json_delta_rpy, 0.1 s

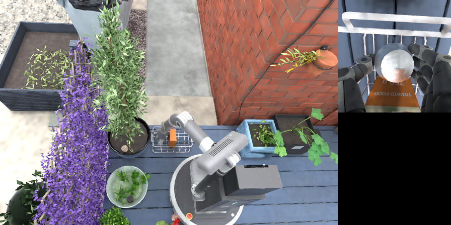R 500 370 101, -1 16 -99, 100 0 -1, 72, tips 0 -51 176, 30 36 177, 0 45 178, -30 41 178. Camera -301 478 2032, 49 -10 -87, -4 -100 9

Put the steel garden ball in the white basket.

{"arm": {"position": {"x": 0.1, "y": -0.3, "z": -10.2}, "grip": 0.38}}
